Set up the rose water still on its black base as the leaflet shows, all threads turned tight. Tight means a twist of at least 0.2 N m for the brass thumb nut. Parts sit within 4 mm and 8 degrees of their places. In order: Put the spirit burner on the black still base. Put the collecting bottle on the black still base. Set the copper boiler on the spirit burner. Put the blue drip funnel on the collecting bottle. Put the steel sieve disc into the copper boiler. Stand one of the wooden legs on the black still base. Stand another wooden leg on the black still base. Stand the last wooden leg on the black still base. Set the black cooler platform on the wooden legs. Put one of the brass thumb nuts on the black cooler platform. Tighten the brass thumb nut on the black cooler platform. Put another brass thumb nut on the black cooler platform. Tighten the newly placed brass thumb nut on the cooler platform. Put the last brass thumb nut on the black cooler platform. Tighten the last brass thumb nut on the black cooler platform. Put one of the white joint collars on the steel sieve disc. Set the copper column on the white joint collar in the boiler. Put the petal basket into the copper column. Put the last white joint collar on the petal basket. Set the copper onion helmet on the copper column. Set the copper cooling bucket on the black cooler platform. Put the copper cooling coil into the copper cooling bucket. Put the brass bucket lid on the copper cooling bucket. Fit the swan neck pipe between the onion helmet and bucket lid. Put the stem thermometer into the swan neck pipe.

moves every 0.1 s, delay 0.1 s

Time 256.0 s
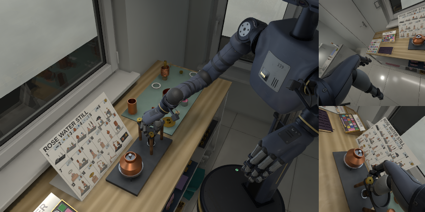C541 R496725458500600500400500491014t512531624i525561626m505558624r490542556l478542551e563697526 L573637353500600500594500534096t515512623i521394624m504394625r487393622l472396602e654635329

R499499499500521500500i495481492m500487493
R499499498500521500500
R499499498500521500500t511534485i496480492
R499499499500520500500
R499499499500517500500t514534485m499486493
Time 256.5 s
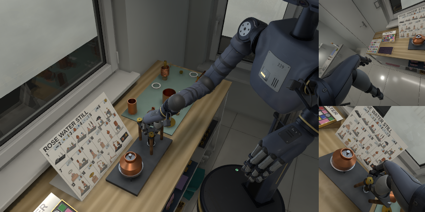C541 R496725458500600500404500529013t508532624i526559625m506559624r490543556l478542551e564699515 L573637353500600500594500534096t515512623i521394624m504394625r487393622l472396602e654634329

R500499499500512500500t516534484
R500499500500506500500
Rt520534484
hold
Rt521535484
